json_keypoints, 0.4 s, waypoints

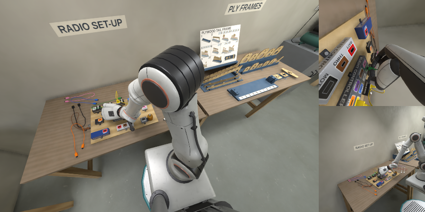R 514 359 49, 74 6 -67, -2 100 7, 0, tips 22 53 153, 26 82 155, 9 64 89, -15 61 79, -31 59 72. Base. Camera 11 140 714, 57 -15 -81, -25 -97 0
{"arm": {"points": [425.4, 352.0, 130.1, 514.0, 349.1, 48.6, 513.7, 369.1, 50.0], "thumb": [22.2, 53.1, 153.3], "index": [25.7, 81.6, 155.2], "middle": [9.4, 64.0, 88.6], "ring": [-14.5, 60.8, 79.1], "little": [-31.2, 59.2, 72.0]}, "base": [0.0, 0.0, 0.000]}

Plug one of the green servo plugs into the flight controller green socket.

{"arm": {"points": [423.1, 347.6, 124.8, 514.4, 348.7, 46.3, 512.8, 368.6, 47.2], "thumb": [27.7, 73.9, 142.3], "index": [30.2, 61.6, 144.2], "middle": [9.4, 64.8, 88.4], "ring": [-14.9, 61.3, 78.5], "little": [-30.5, 59.1, 72.1]}, "base": [0.1, -0.5, 0.000]}
